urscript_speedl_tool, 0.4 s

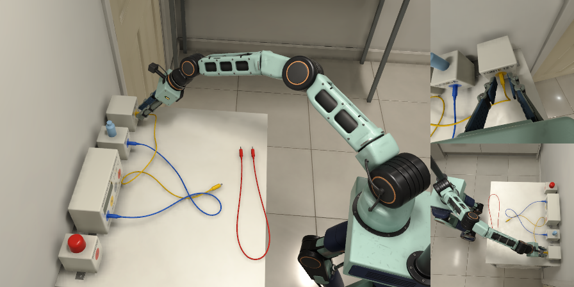R -239 1118 1083, -64 76 6, 8 0 100, 31. Base. Camera 1184, 1 77 64, 100 -1 0

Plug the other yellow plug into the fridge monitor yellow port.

speedl(in_tool([-0.010, -0.014, -0.080, 0.22, 0.00, -0.27]), a=5)
rq_move(198)
set_base([0.000, 0.000, 0.000])
